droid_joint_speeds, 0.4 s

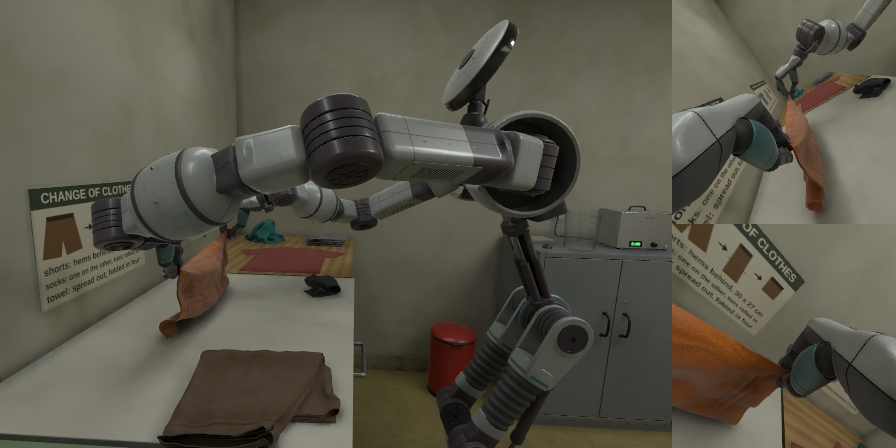R joints 77 37 -55 105 9 -78 52, 863 -167 1045, 42 -20 -89, 90 -1 43, 0, tips 21 47 153, 30 63 155, 6 64 154. L joints 119 38 -124 57 3 63 77, 868 208 1026, 6 -46 -89, -10 88 -46, 0, tips 22 -47 154, 31 -64 155, 9 -59 154. Torso joints 488. Base. Camera 429 1073 1291, 5 -99 -16, -100 -5 2

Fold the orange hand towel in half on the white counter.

[-0.23, 0.14, -0.05, 0.32, -0.01, -0.16, 0.12, 1.00, 0.000, 0.000, 0.000, 0.000, 0.000, 0.000, 0.000, 0.000, 0.000, -0.05, 0.22, 0.02, 0.46, -0.24, -0.16, -0.09, 1.00, 0.000, 0.000, 0.000, 0.000, 0.000, 0.000, 0.000, 0.000, 0.000, -0.001, 0.000, 0.000, 0.000]
